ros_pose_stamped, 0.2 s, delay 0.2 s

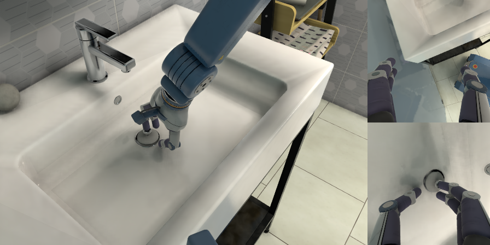R 633 -287 32, 29 -25 -92, 50 -79 37, 32, tips 0 -24 145, 12 27 146, -12 23 146. L 592 130 207, 37 -35 -86, -88 -42 -21, 126, tips 0 75 145, 12 -74 147, -12 -74 147. Camera 587 216 580, -2 -70 -72, -100 3 -1
right_pose: {position: {x: 0.6327, y: -0.2867, z: 0.0323}, orientation: {x: 0.940, y: 0.282, z: 0.106, w: 0.163}}
right_gripper: {position: 0.0315}
right_thumb: {thumb_x: 0.0000, thumb_y: -0.0237, thumb_z: 0.1454}
right_index: {index_x: 0.0115, index_y: 0.0272, index_z: 0.1462}
right_middle: {middle_x: -0.0115, middle_y: 0.0227, middle_z: 0.1464}
left_pose: {position: {x: 0.5920, y: 0.1303, z: 0.2073}, orientation: {x: 0.800, y: -0.539, z: 0.261, w: 0.044}}
left_gripper: {position: 0.1261}
left_thumb: {thumb_x: 0.0000, thumb_y: 0.0751, thumb_z: 0.1454}
left_index: {index_x: 0.0115, index_y: -0.0741, index_z: 0.1465}
left_middle: {middle_x: -0.0115, middle_y: -0.0741, middle_z: 0.1465}

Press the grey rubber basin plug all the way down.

right_pose: {position: {x: 0.6337, y: -0.2903, z: 0.0270}, orientation: {x: 0.946, y: 0.272, z: 0.090, w: 0.149}}
right_gripper: {position: 0.0142}
right_thumb: {thumb_x: 0.0000, thumb_y: -0.0238, thumb_z: 0.1450}
right_index: {index_x: 0.0115, index_y: 0.0141, index_z: 0.1489}
right_middle: {middle_x: -0.0115, middle_y: 0.0221, middle_z: 0.1460}
left_pose: {position: {x: 0.5970, y: 0.1277, z: 0.2047}, orientation: {x: 0.800, y: -0.539, z: 0.258, w: 0.045}}
